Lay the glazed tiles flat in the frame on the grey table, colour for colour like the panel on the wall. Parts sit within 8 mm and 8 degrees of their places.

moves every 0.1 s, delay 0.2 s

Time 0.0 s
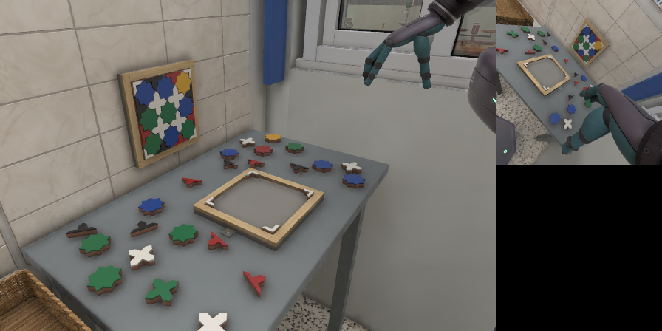C528 R582542429500600500405500531096t515488623i521606624m504606625r487607622l472604602e611410388

hold
Rm500498500
Ri498500500m500481499r500489501l500498501
Ri496500500m500456485r500458494l502476507
Ri495500500m502445462r502437467l506446496
Rm502459456r503450448l507439468
Ri498500500m502483469r502477457l505462455
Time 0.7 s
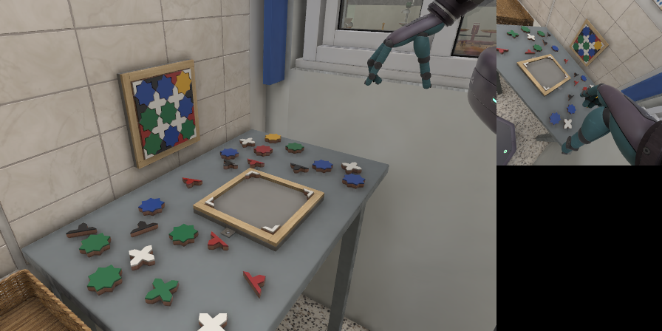C528 R582542429500600500405500531086t515488623i518605624m504572617r487577620l473589608e611410388

Rl501489465
Rm500499494l500500486
Rm500500496r500500498l500501494
R500497500m500500497r500500498
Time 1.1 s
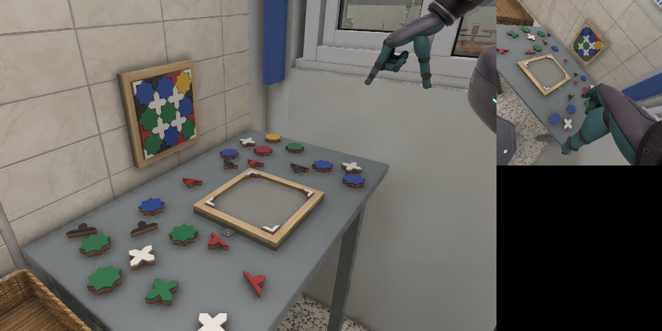C528 R582542429500600500405500531072t515488623i516605624m506544578r490539571l478538564e611410388

R500490500r500500498e500491500
R500481500r500500498e500481499
R500472499e499473497
R500467499r500500498e498469494
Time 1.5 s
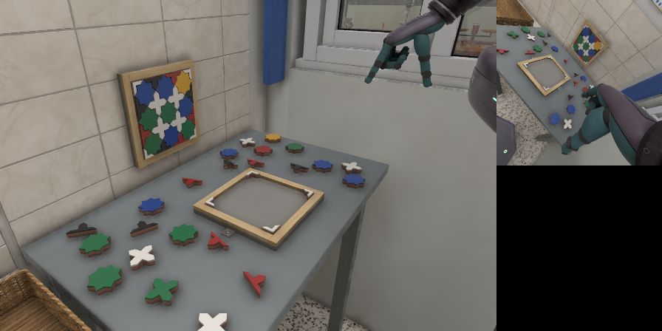C528 R582540429500600500405500531072t515488623i515605624m506544575r490539568l478539560e611410387

R500467499r500501499e498469495
R500469500r500501499e499470498
R500476500e502473505
R500484500e503481508
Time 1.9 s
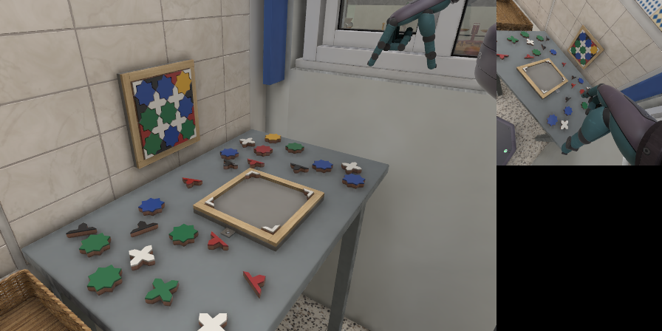C528 R582530429500600500405500531072t515488623i515605624m506544575r490540567l478539560e611401386

hold
hold
hold
hold
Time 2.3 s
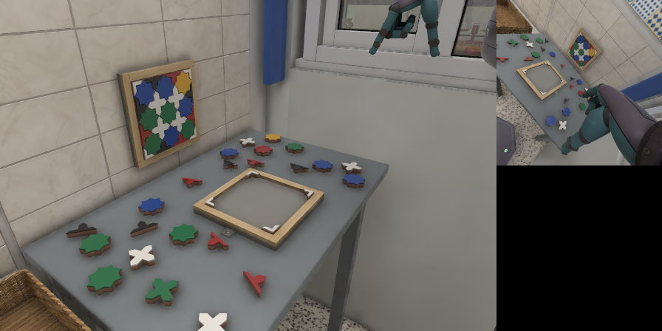C528 R582526429500600500405500531072t515488623i515605624m506544575r490540566l478539560e611394388

hold
B507501492
B520504476
B536506458
B548507445
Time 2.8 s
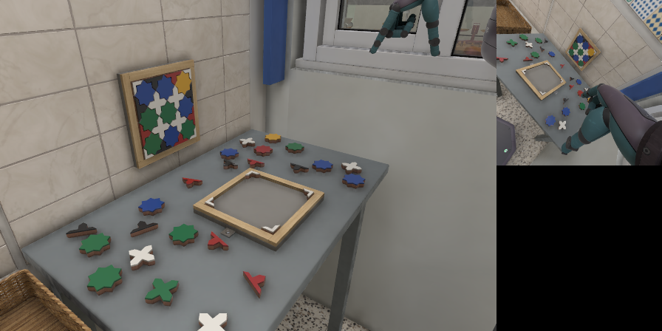C528 R582525430500600500405500533072t515488623i515605624m506544575r490540566l478539560e611394388

B555508437
B555508435
B551507440
B542506451
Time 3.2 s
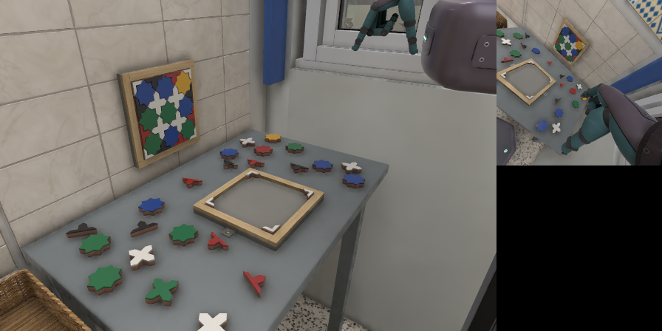C528 R574525439500600500412500548072t515488623i515605624m506544575r490540566l478539560e598394392

B528505466
B513502483
hold
hold
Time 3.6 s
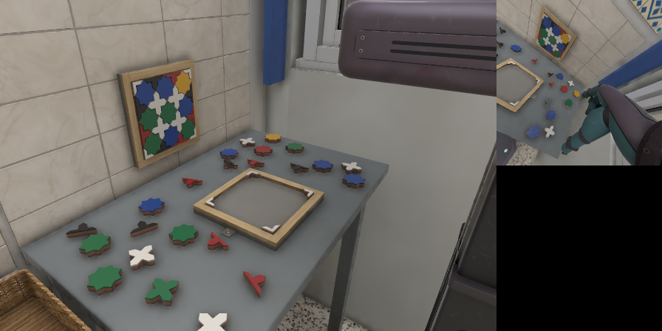C528 R569525447501600500419501559072t515488623i515606624m506544575r490540566l478539560e586394398

R501500500
hold
hold
hold
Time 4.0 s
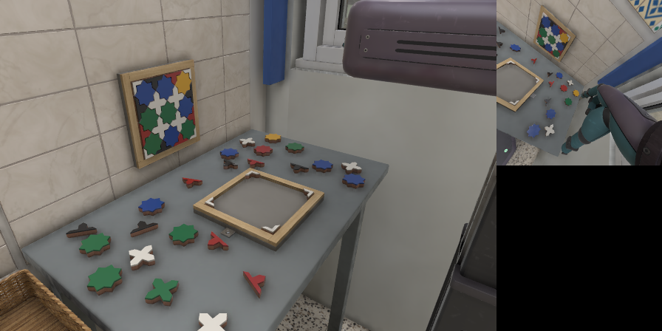C528 R571525446500600500419500559072t515488623i515605624m506544575r490540566l478539560e586394398

hold
hold
R487511502t500509502i500491502
R473523505500501500500t500512501i500489501
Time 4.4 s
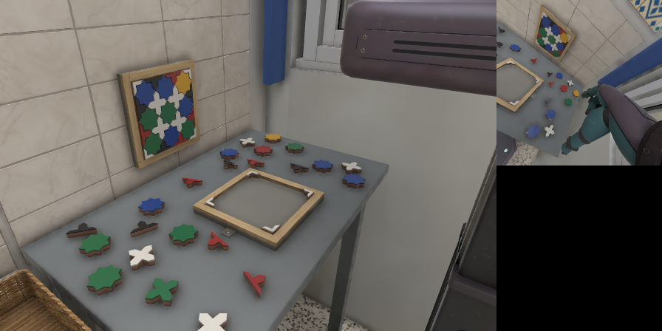C528 R570525447500600500419500559072t515488623i515605624m506544575r490540566l478539560e586394398

R460535508t500512501i500487501
R454541509500502500500t500511500i500489500
R450544509500502500500t500511500i500488500
R449545508500502500500t500511500i500488500
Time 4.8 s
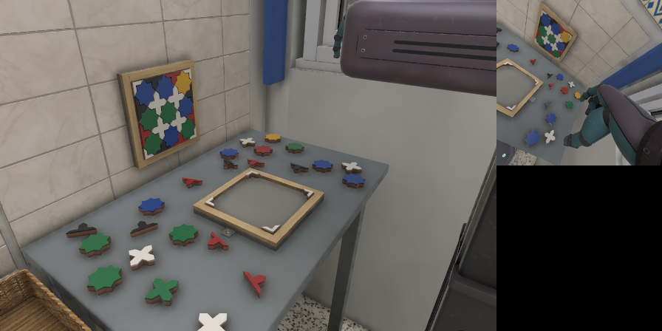C528 R562532449500600500420500560052t515500625i516592625m506544575r490540566l478539560e588397405

R448545507500502500500t500511500i500488500
R449546507t500510500i500488500
R449546508500502499500t500509500i500495500
R450546509501502499500t500504500
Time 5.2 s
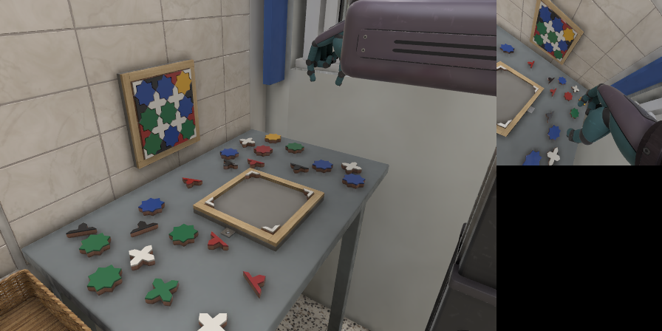C528 R546546451499600499421500561031t515514625i516577626m506544575r490540566l478539560e588408423

R450546509501503499500t500502499i500494499m500500499r500500499l501500499
R450546509t500503500i499497500m500500499
R449545509501502500500t500504499i500496499
R449545508501502500500t501510499i501493499m500500498r500500498l500500498
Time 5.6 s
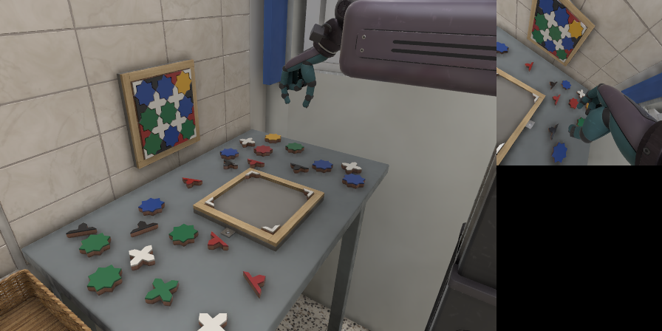C528 R530561454500600500422500563022t515520624i516570625m506544574r490540566l479539560e571421440

R449545508500502500500t500502500i500498500m500500501r500500501l500500501
R449545508500502500500t500505499i500495499m500500499r500500499l500500499
R449545509500502500500t499496501i499505501m500500502r500500501l500500501
R449544509501502500500m500500501
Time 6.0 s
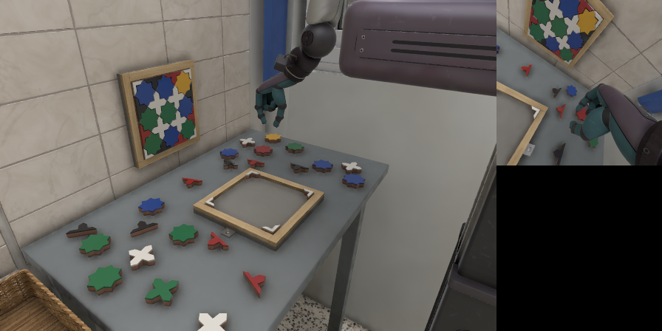C528 R514575457500600500423500564013t516526624i516566625m506543573r490540565l479539559e553435447

R447541509501502500500
R447538509501502501500t500499500
R454535507
R464532505500502500500
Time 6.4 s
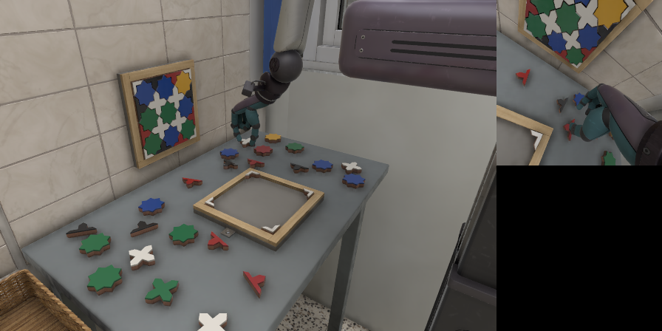C528 R498589460501600500425501566018t515523625i515570626m506543574r490540566l478539559e537449449

R478523503
hold
R496505500
R499501500501500501500
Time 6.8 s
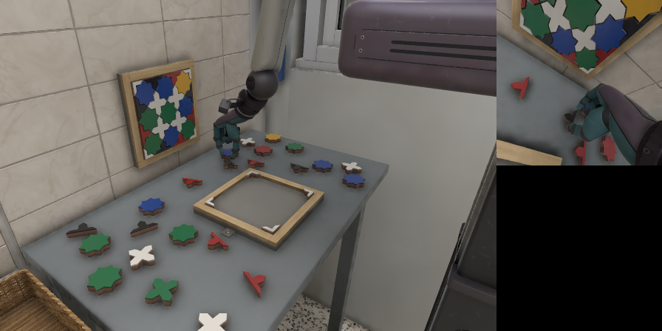C528 R486599462501600500426501567018t515524624i515570626m506543574r490540566l478539559e527460447

hold
hold
hold
hold
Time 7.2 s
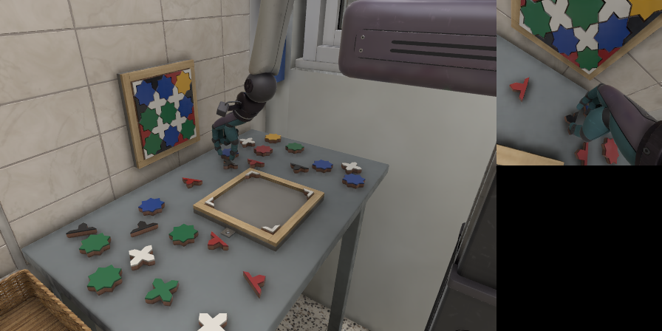C528 R486599462500600500426500567018t515524624i515570626m506543574r490540566l478539559e526462446

hold
R502499499
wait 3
R501513499t500505500i500494500
R501525499
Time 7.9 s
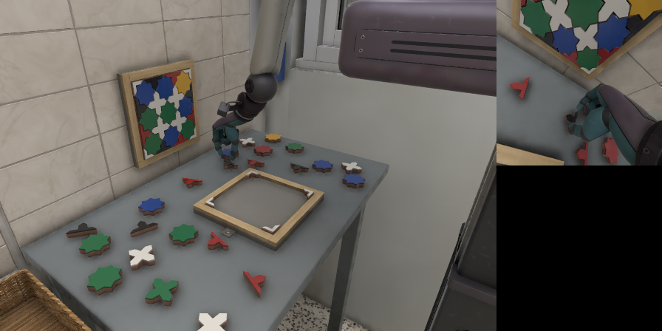C528 R486599462500600500426500567018t515524624i515570626m506543574r490540566l478539559e526462446

R502526499t500505500i500494500
R501517500t500504500i500494500
Rt500504500i500494500
Rt500504500i501493500
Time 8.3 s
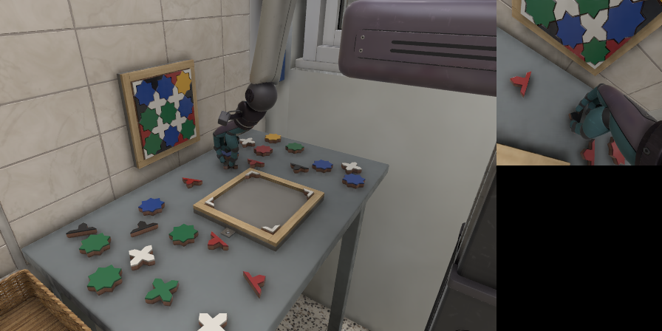C528 R486606461500600500426500567010t515529624i515564626m506543574r490540566l478539559e525467447

Rt500504500i501493500
Rt500503499i501495498
Rt501509497i502491496m500500498r500501498l501500498
R501499499t501515495i502487494m500500497r500500497
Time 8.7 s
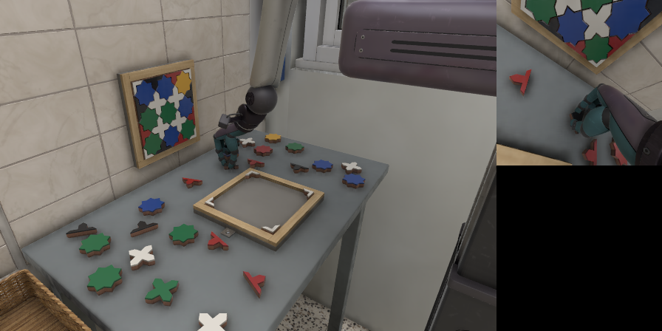C528 R486607462500600500426500567005t515531625i516559627m506543574r490540566l478539559e525469447

R501489499i502487495m500500497r500500497l501500497
R502477498i502486495m500500497r500500497
R507468493500499500500t502514496m500500497r500500497l501500497
R514465485500498500500m500500497r500500497
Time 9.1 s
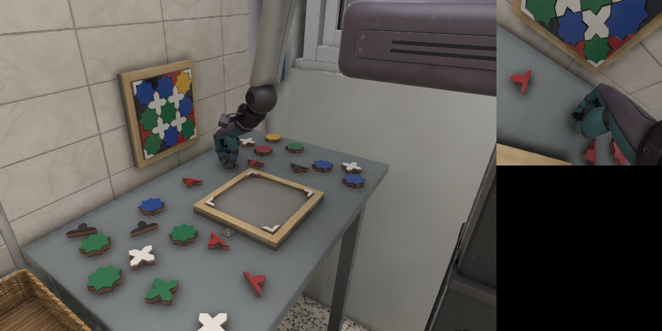C528 R486606461500600500426500567004t515532624i516558625m506544571r490540563l479539557e525469447

R525472473500497500500
R534481463500496500500m500500497r500501497l500500498e516483504
R540491457500496500500
R542496455500496500500
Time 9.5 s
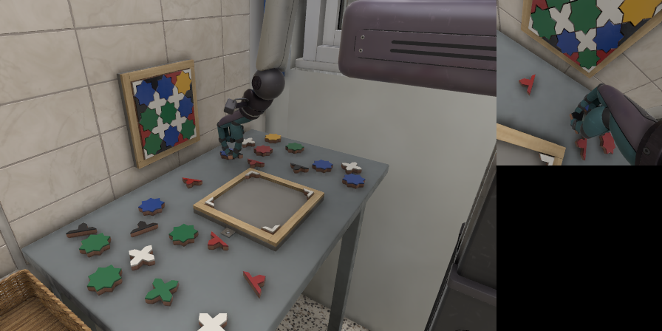C528 R491596457500600501425500566004t515532624i516558625m506544568r490540560l479539554e527459447

R543498453499495500500m500500497r500501498l500501499
R542500454499495500500
R537506460
R530511468500497500500m500501498r499501499l500501499
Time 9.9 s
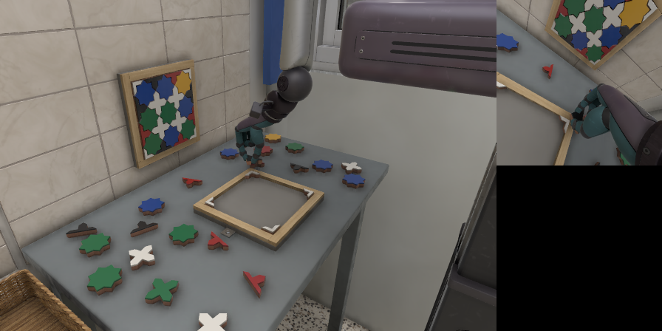C528 R504594443500600500422500562004t515532624i516558625m506544565r490541557l479540552e532458449

R519511479
hold
hold
hold
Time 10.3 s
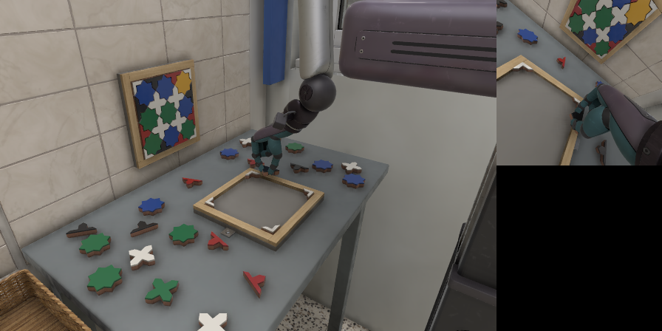C528 R513597434500600500420500560005t515532624i516558625m506545563r490542556l478541551e534464451

hold
R501500499
R501501499
R501504499
R501508500500501500500
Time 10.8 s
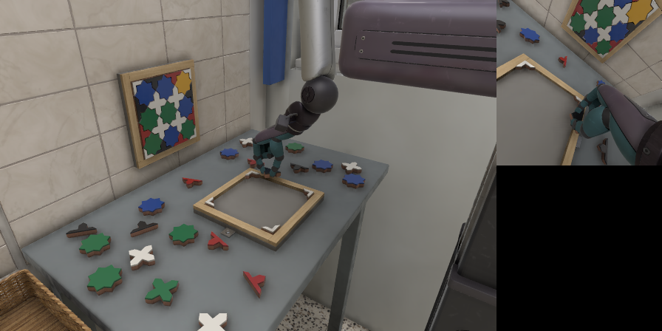C528 R514598433500600500419500559005t515532624i516558625m506545562r490542556l478541551e534465451

R501512500t503515495r500501499l500501500
R501514500
R501512500500501500500
R501509499
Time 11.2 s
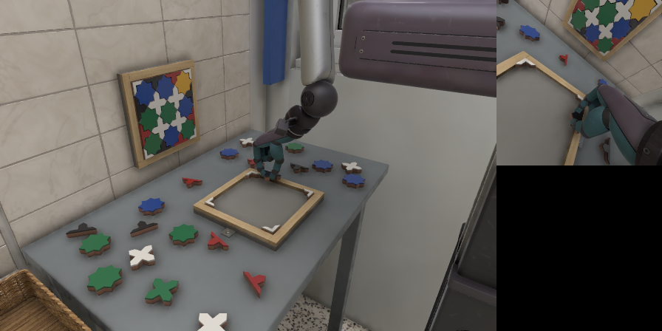C528 R514600433500600500420500560005t515532624i516558625m506545562r490542556l478541551e534467451

hold
hold
hold
hold
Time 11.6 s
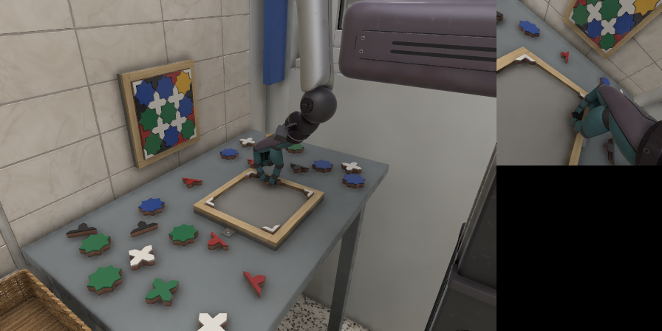C528 R514603433500600500420500560004t516532624i516559625m506545562r490543556l478542551e534470451

Rt501510497i501489497
Rt500503499i500496499
Rt500499500i500501500
Rt500497500i500503500
Rt500495500i500505500
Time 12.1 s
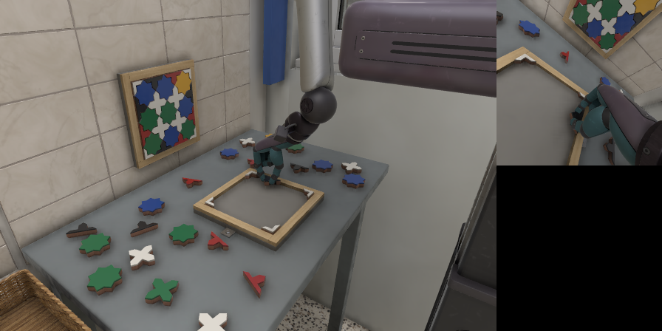C528 R514603433500600500420500560005t516532624i516559626m506545562r490543556l478542551e534471451

Rt500490500i500511499m500499505r500498504l501498503
Rt499494500i499508499m500499504r500499504l500499503
Ri499505500m500499507r500498507l500499504
R500497499m500499507
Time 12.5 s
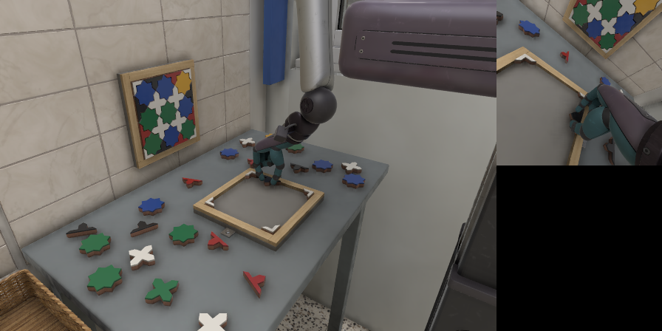C528 R514603433500600500420500560014t516526624i516565626m506545563r490542556l478542552e534471451

R500486499m500500506r500500504
R500475502m500500502r500500502l501498503
R497472514500499500500m500500502r500500502l501498503e508467499
R494477527500497500500m500500502r500500502l501499503
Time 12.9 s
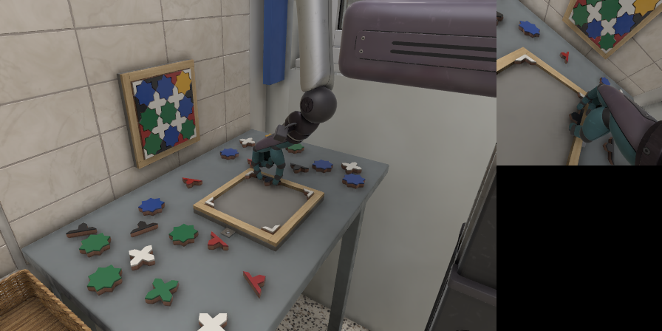C528 R514602433500600500420500560019t515523624i515571626m506543572r490540563l478541556e534470451

R489485543500496500500
R487493553500495500500r500500501
R485500559500495500500
R486507559500495500500
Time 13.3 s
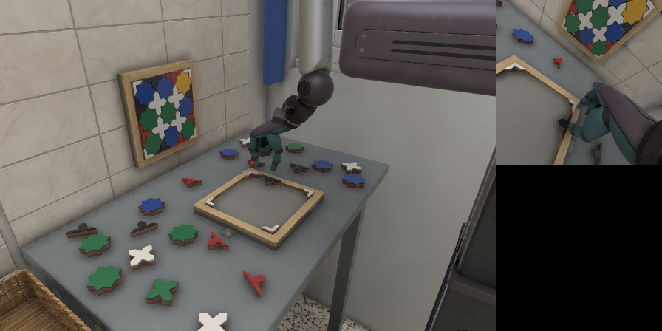C528 R512595440500600500419500559019t515523624i515571626m507543574r490541566l479539559e537460451

R489516549500496500500
R492523535500497500500
R495520520501498500500
R498513509
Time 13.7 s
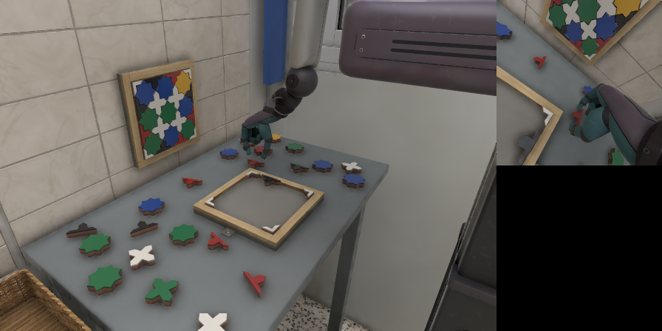C528 R507596456500600500416500555019t515523624i515571626m507543574r490540566l479539559e542458453

hold
hold
hold
hold
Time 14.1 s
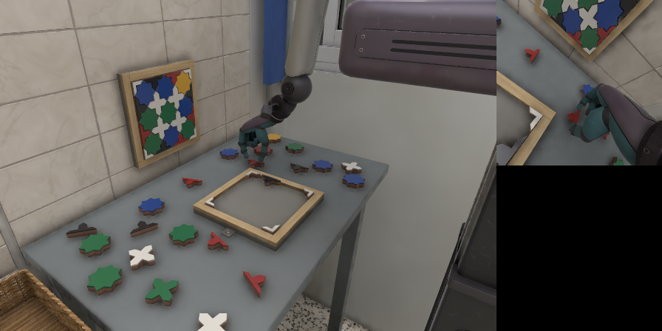C528 R505602463500600500415500553019t515523624i515571626m507543574r490540566l479539559e543464454

R500508500t500504500i500494500
R500516500
R500516500t500504500i500494499
R500511499t500503501i501494500
Rt500503500i501495500
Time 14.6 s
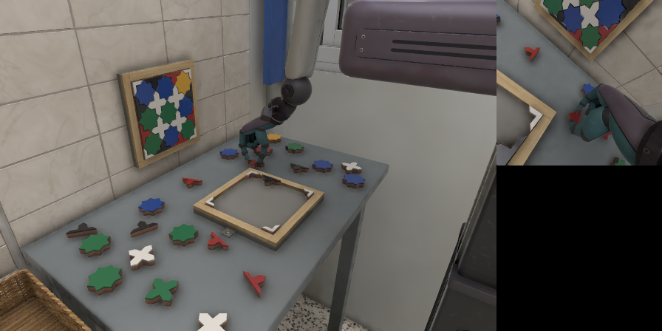C528 R505604463500600500415500553014t515526624i515566626m507543574r490540566l479539559e543466454

Rt499504500i500495500
Rt499505500i500494500
hold
Rt501503499i501496499
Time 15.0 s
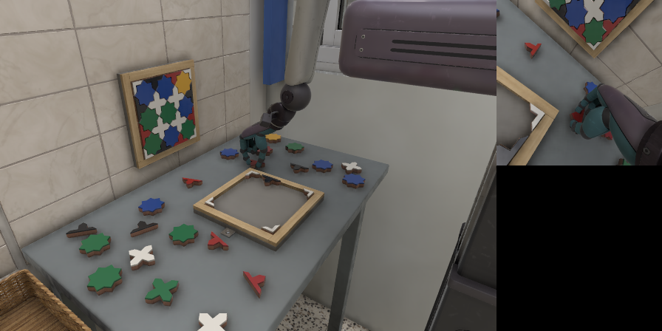C528 R505607463500600500415500553007t515529624i516560626m507543574r490540566l479539559e543469454

R501497499t501508497i501492496m500500498r500500498l500500499
R501483499t502514495i503487494m500500497r500500497l501500497
R501467499i502487495m500500497
R502463495500506501500t501514496m500500497r500500497l501501497
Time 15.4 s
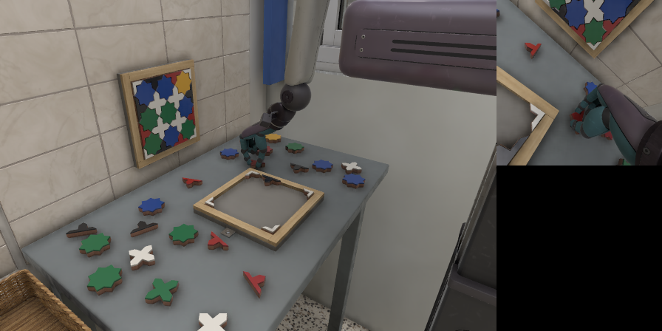C528 R505607463500600500415500553005t515530624i516558626m507543574r490540566l479539559e542468454

R504468488499513501500m500500497r500500497
R508480480499520500500m500500497l500500498
R510488474500523500500i502487495m500500497r500500497l500500498
R513494470500525499500
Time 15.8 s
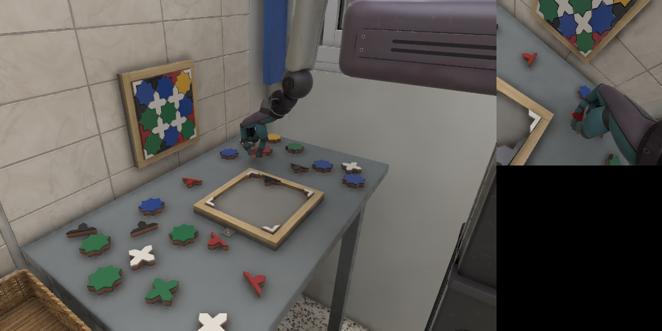C528 R506597462500600500418500557004t515531624i516558625m507544570r490540562l479540555e542459453

R515498468500526499500m500500497r500501497l500501498
R515499467500526499500e480509493
R516500466500527499500t502514496m500500497r500501498l500501498
R516500467501526499500
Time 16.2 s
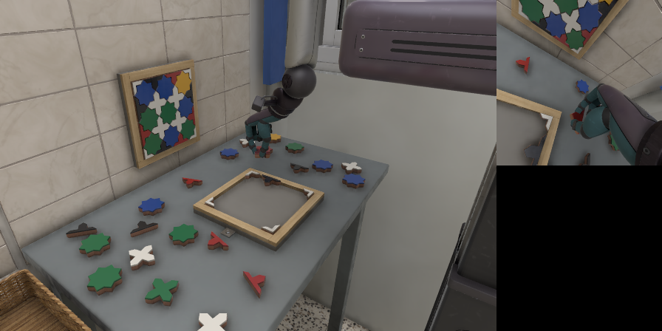C528 R509595453500600500435500576004t515531624i516558625m507544567r490540559l479540553e534457450

R515499467500526499500
R515500467500526500500m500501498r500501499l500501499
R514500466500526500500
R515500467500526500500
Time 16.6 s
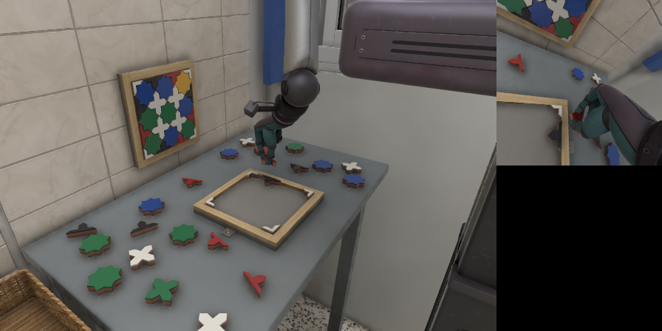C528 R514595443500600500459500591004t515531624i516558625m507544564r490541557l478541551e529460448

R515500467500527499500r499501499
R515499467500527499500
R514499466500526499500e497523500
R514499466500526500500e498524500
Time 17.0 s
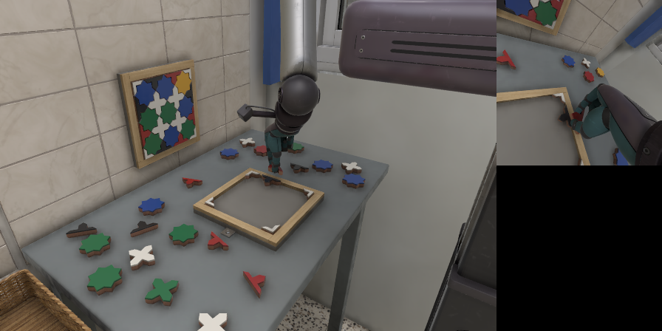C528 R518595433500600500487500599005t515531624i516558625m507545562r490542556l478542551e526466447

R515500467500526500500e499525500
R515500467500526500500e501525501
R514500468500526500500
R514501468500527500500
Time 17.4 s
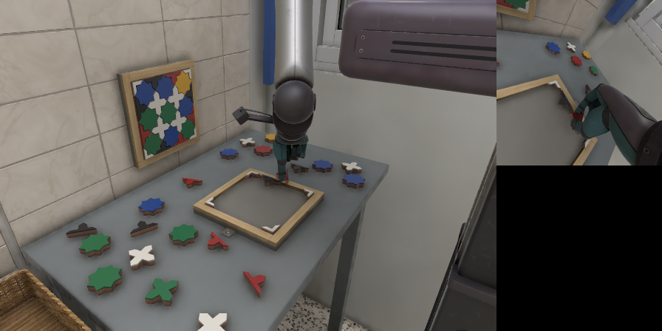C528 R522595423500600500515500599005t515531624i516558625m507545562r490543556l478542550e525473447

R514503469500526500500
R512507473500524499500
R509510480500520499500
R505509488500514500500
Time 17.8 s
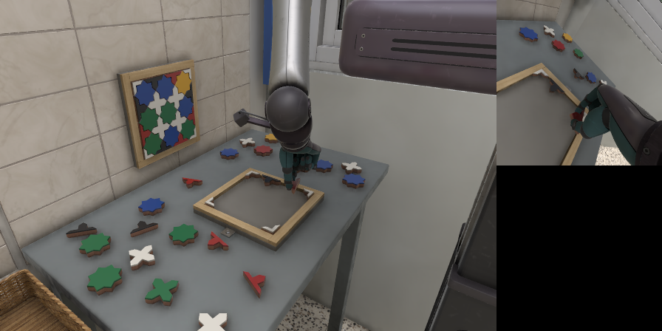C528 R527595413500600500543500590005t515531624i516558625m507545562r490543556l478542550e526481447

R503506494
hold
hold
hold
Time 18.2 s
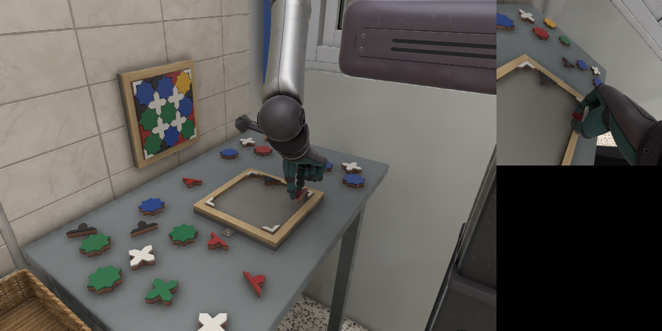C528 R529598408500600500558500581005t515531624i516558625m507545562r490543556l478542550e527488447

R501504501499501500500
R501509501500502500500
R502513501500502500500
R502514500
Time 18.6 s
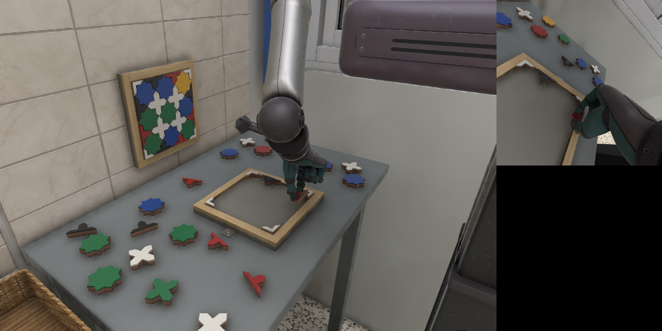C528 R529599408500600500559500581005t515531624i516558625m507545562r490543556l478542550e527488447

R501512500
R501509500
hold
hold
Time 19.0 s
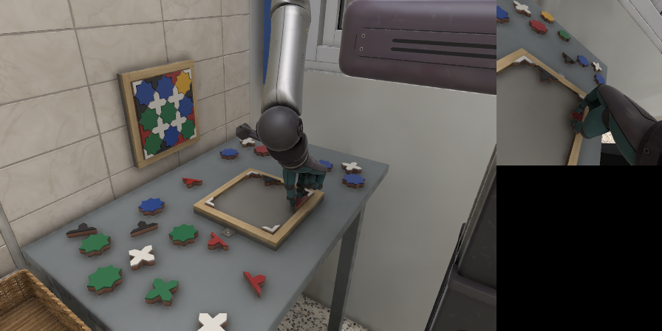C528 R529603408500600500561500580005t515531624i516558625m507545562r490543556l478542550e527491446

hold
hold
Rt502511497i502490497
Rt500504499i500497499
Rt500499500i500501500
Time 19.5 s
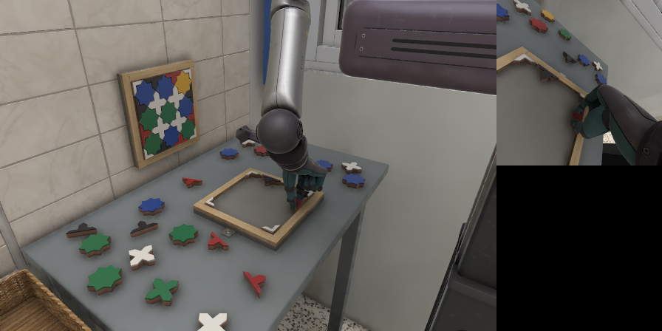C528 R529604409500600500560500580005t515531624i516558625m507545562r490543556l478542550e527492446

Rt500497500i500503500
Rt500495500i500504500
Rt500491500i499511500m500499505r500498504l500498504
Rt500495500i499509500m500499504r500499504l500499503
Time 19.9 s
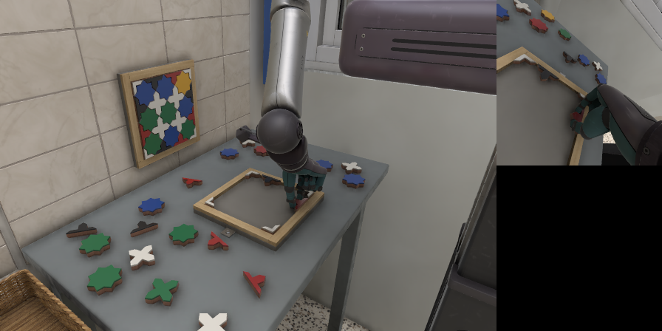C528 R529604409500600500560500580009t515529624i516561625m507545562r490543556l478542550e527492446

Rm500499507r500498507l501498506
Rm499500506l501499503
Rm499500506r500500503l500500502
R501498500m500500504r500500502l500500502e503500502
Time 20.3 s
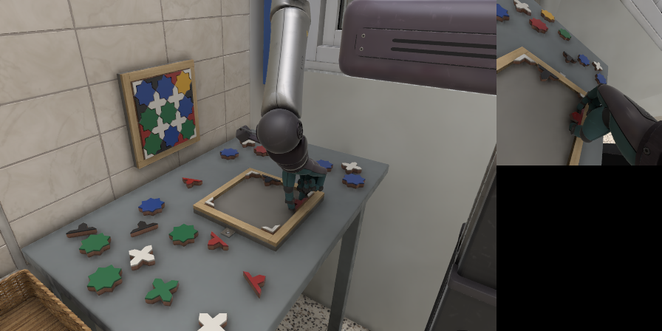C528 R529604409500600500560500580018t515523624i515570625m507543569r490541562l478540555e527492446

R501487500r500500502e504492504
R500476498500499500500e503484505
R496472490500494500500r500500502l501500502e494485500
R492477481500488500500r500500501
